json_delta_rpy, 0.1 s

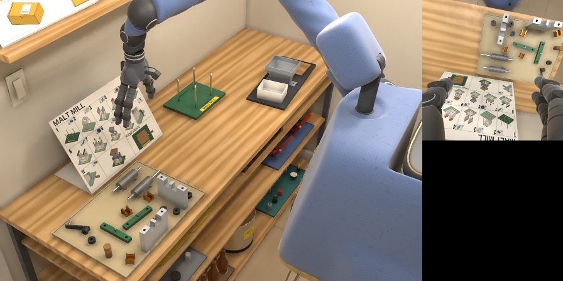R 763 2 354, 5 0 -100, -9 100 0, 146, tips 0 -84 179, 15 85 180, -15 85 180. Base. Camera -147 1031 1297, 41 -67 -63, -85 -53 1

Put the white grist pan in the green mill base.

{"arm": {"position": {"x": -4.8, "y": -25.8, "z": -8.7}, "rotation": {"roll": -0.5, "pitch": -1.5, "yaw": 3.2}, "grip": 0.95, "thumb": {"thumb_x": 0.0, "thumb_y": -1.8, "thumb_z": 0.4}, "index": {"index_x": 0.0, "index_y": 2.8, "index_z": 0.7}, "middle": {"middle_x": 0.0, "middle_y": 2.8, "middle_z": 0.7}}}
